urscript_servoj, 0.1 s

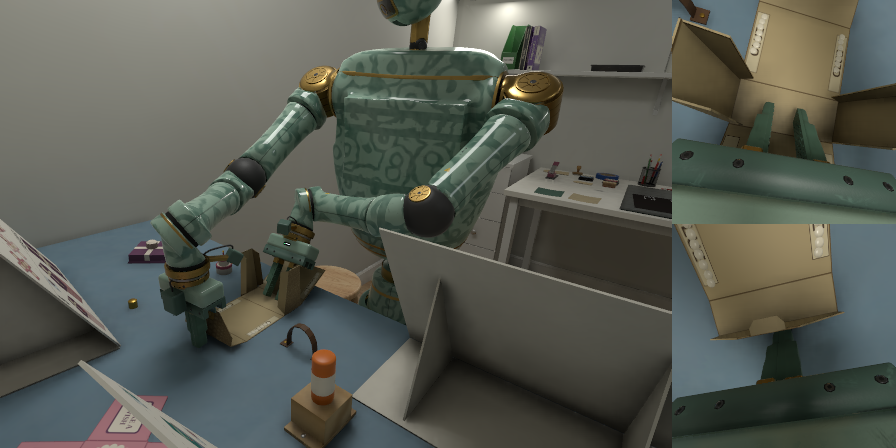R joints 57 11 -44 57 78 -115 -112, 571 -161 15, -5 2 -100, 3 100 1, 0. L joints 61 -15 -104 82 57 -110 139, 376 -151 17, 57 -3 -82, -4 -100 0, 24. Torso joints 322. Base. Camera 954 333 454, -81 -47 -34, -52 85 4
servoj([0.9955, 0.1951, -0.7659, 0.9893, 1.3688, -2.0084, -1.9593]) # right
rq_move(255) # right
servoj([1.0707, -0.2563, -1.8182, 1.4334, 0.9935, -1.9121, 2.4264]) # left
rq_move(198) # left
set_torso([0.322])
set_base([0.000, 0.000, 0.0000])

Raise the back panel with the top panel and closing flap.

servoj([1.0534, 0.1569, -0.7663, 0.8492, 1.3290, -1.9359, -2.0553]) # right
servoj([1.0910, -0.2638, -1.8079, 1.3593, 0.9688, -1.8213, 2.3482]) # left
rq_move(199) # left
